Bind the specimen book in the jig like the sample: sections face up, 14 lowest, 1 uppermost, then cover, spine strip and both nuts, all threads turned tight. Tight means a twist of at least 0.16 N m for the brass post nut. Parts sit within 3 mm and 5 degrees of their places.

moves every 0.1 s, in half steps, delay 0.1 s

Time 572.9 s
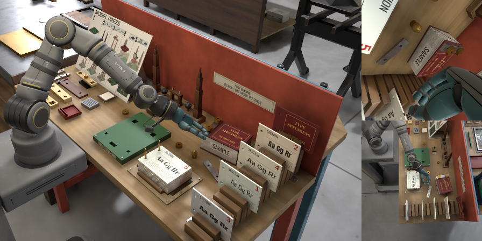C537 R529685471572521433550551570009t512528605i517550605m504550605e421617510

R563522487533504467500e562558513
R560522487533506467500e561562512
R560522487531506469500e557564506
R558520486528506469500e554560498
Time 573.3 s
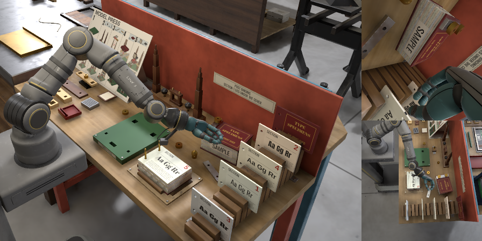C537 R542688469573519435561522576009t512528605i517550605m504550605e435630513

R557520485527506471500e552558491
R553514477521504478500e547548482
R547508472514502486500
R537504468
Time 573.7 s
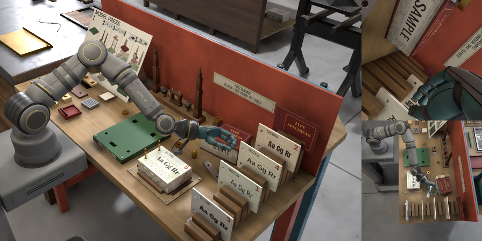C537 R551691466574518435565503576009t512528605i517550605m504550605e441637511

R529500472
R519500480
R513500487
hold
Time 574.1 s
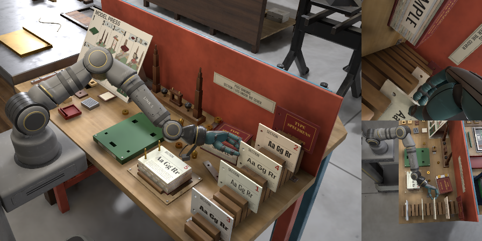C537 R556691461574517436565500576009t512528605i517550605m504550605e446641507

hold
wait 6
Rt500506500i500496500m499496500
hold
Rt500506500i500495500m500496500
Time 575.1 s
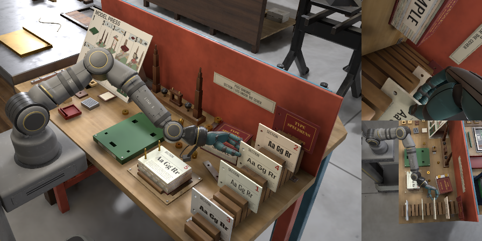C537 R556691460574517436565500576005t512530605i517548605m503548605e447641506

Rt500501499i500495500m500495500
R499492502t501503499i500497500m500499500
R497480503t502516494i500492496m500496498
R492458506t504530486i499485491m501493495
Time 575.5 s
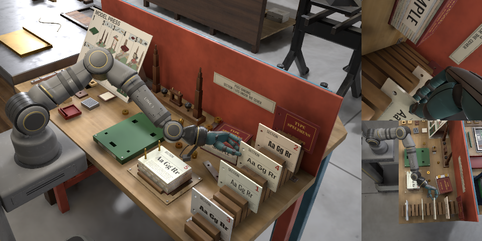C537 R556691461574517436565500576002t512531605i518545606m503545606e447641506

R488432511t505536479i498479487m501489493
R483412517499500502500t505534480i498479488
R479398525493500505500
R473400529487500513500m500488493
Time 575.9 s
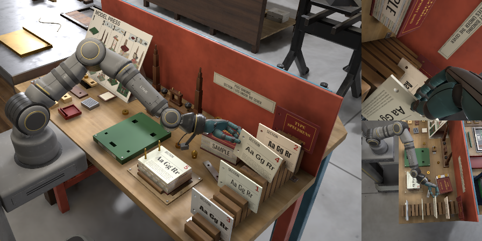C537 R554678463574518436565501576000t513535604i518545605m504546605e442633506

R466406534478500520500
R456430531473502527500
R446458528467502530500
R435488521466500531500
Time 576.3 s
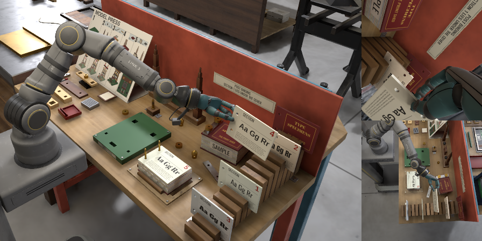C537 R546663469571518432564523573000t513534604i518545605m501545605e427617504

R428508521466500531500
R423518517467500530500
R422522516467502530500
R422522516467502530500
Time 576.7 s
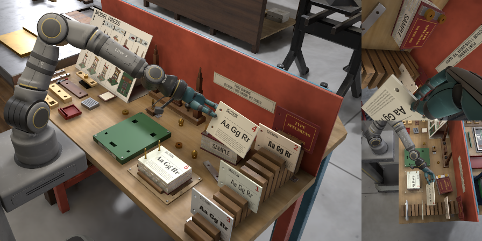C537 R534664472569517429557547567000t513534604i518545605m501545604e419612504

R422524516466502531500
R423524517464500530500t504533481
R426526517466500531500
R432530516466502531500
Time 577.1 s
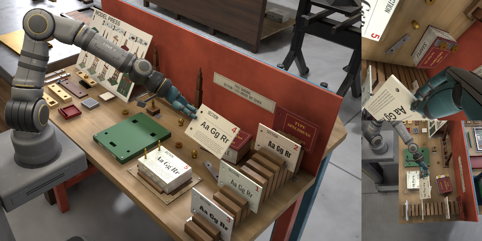C537 R519669475566514426546570555000t513534604i518545605m501545604e409609504

R436534514467502533500
R439536514467502533500
R442536514469502534500
R442538514469504534500
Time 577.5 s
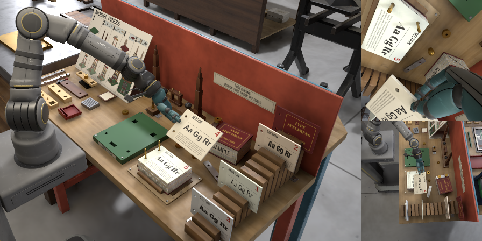C537 R507675477563512423531587538000t512534604i518545605m501545604e403608504

R442538514469504534500
R442538514469502534500
R442536514470502533500
R446540512472502531500
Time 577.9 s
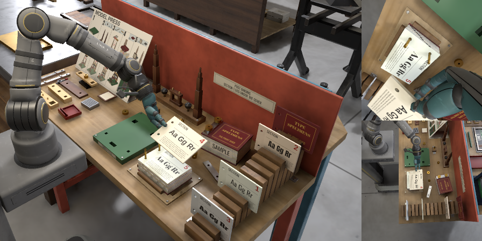C537 R497681480560509420511597519000t512534604i518545605m501545604e403609506

R451546511474502528500
R462552508479502522500
R479558503488502514500
R492554501t503533481i498478488m503488494
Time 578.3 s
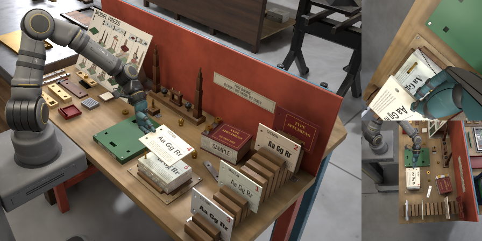C537 R488690482558506419496600504000t512534604i518545605m501545604e403612511

R498542499
R500526500
Rt503533480i498480488m498490494
hold
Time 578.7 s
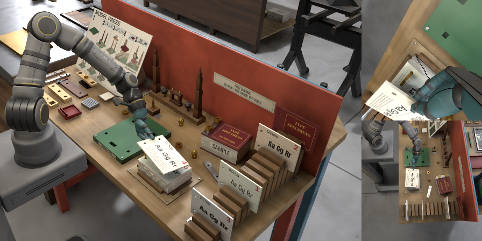C537 R487697482557506418494600503000t511533604i518543604m507545605e406616516

Rt506534480i498482490
Rm500487493
hold
hold
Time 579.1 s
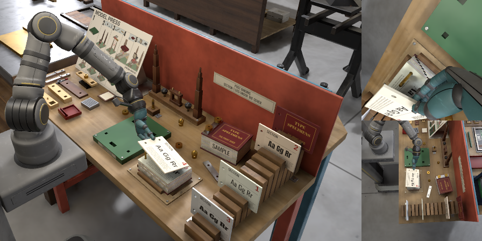C537 R487697482557506418494600503000t510534604i518542604m507547605e406617516

Rt508534480m497488494
R503500500
hold
hold
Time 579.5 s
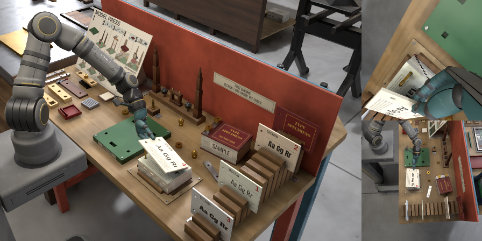C537 R487697482557506418494600504000t510534604i518542604m508546605e406617516

hold
R501498498501500496500t509534480i498483490m496487493
R501498498503498490500
R501496498505498481500
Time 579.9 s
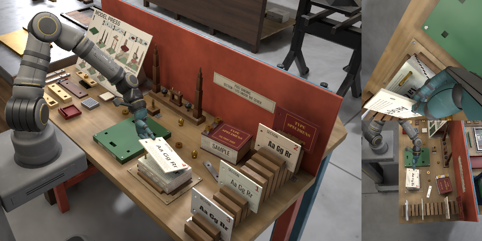C537 R488697482557506418495600504000t510534604i518542604m508546605e406617516

R500496500509498474500t510534480
R498498499511498468500
R500502500512496463500
R501504498512496463500t510535479m496486492
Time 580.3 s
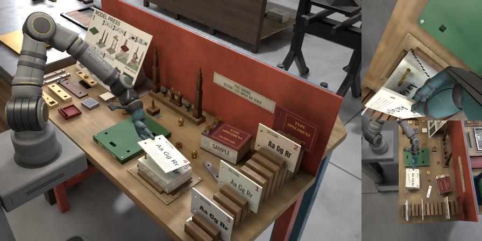C537 R487696482559501419512599510000t511533604i518542604m508546605e401618519

R503502500513498466500
R503502500509498474500
R503500500507498482500
R501500498503498490500
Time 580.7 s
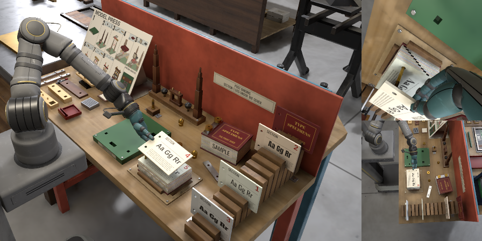C537 R488697482560495420531594517000t512533605i518543604m506545604e393626526

R501500498
hold
hold
hold
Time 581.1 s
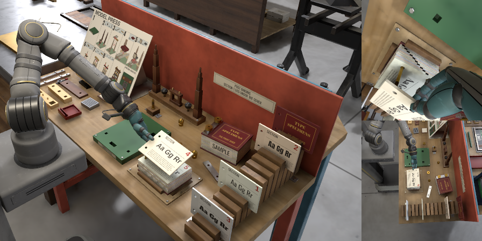C537 R488697482560494420534592518000t513533605i518543604m506545604e391629528

hold
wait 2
R500502500t509535478i498482490m498488493
hold
hold
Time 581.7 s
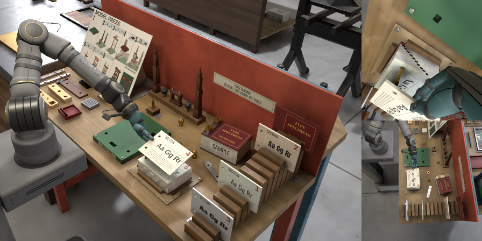C537 R488697482560494420533593518000t513533605i518543604m506545604e391629528

hold
R501502498496502505500
R501502498489502509500
R501504498486502514500
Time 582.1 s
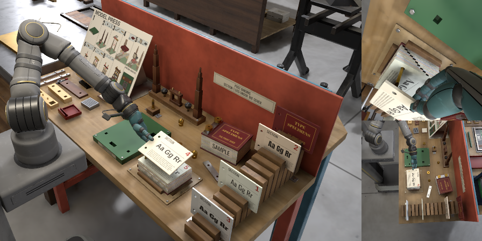C537 R487697482560493420531594515000t513533605i518543604m507545604e392628528

R501504498484502516500e521494497
R501504498484502516500t509535478m498487492
R501504498484502516500
R501508498487502513500m499489494
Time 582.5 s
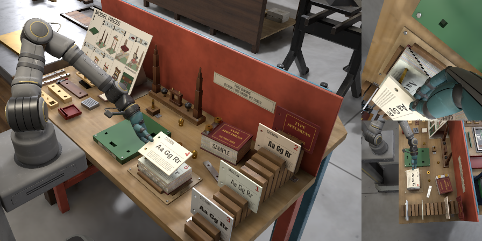C537 R487698481560491420523597507000t515534604i518544605m504544603e395627527

R503512500492500509500i498480489m501495498
R503516500496500505500t505535479m502497500
R503514500
R501510498t503533479i498479488m501494497
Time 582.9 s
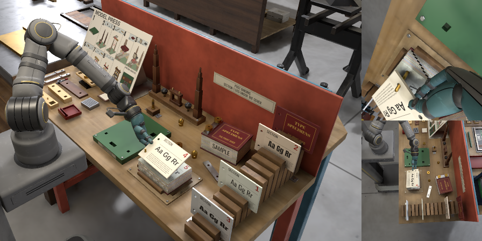C537 R487700481560490420518598502000t517535604i518546605m503544604e398628527

Rt503532480i498478488m500492495
hold
hold
R502498501498496509500t503532480m502494497
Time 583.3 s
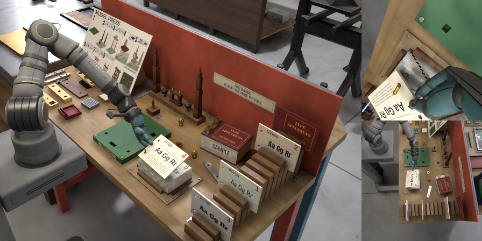C537 R487701481560490420518598502000t517535604i518546605m502543604e398629528

R503494503494494516500
R503492503492490525500
R502490501493490528500t501532480m500492495
R502492501493488528500
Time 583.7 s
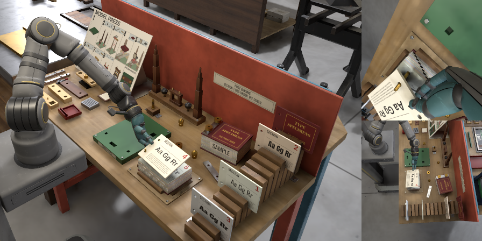C537 R488700482565496424505600499000t517535604i518546605m504544604e401623524

R502492501492490525500
hold
Ri498477487m501493496
hold
